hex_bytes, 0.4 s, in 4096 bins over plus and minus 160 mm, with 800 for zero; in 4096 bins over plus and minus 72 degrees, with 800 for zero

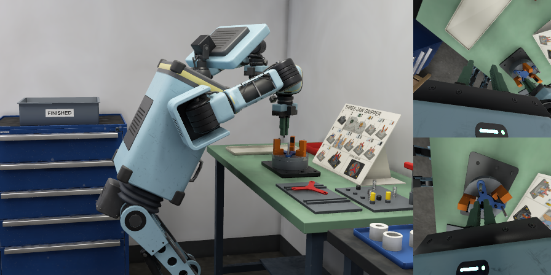R 326 329 2103, 0 100 0, 74 0 68, 9. L 229 181 2368, 0 100 0, 69 0 -73, 38. Base. Camera 487, 0 17 99, 100 -1 0

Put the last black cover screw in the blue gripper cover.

82880497F800800800FFF800800800800800800A6C800800800
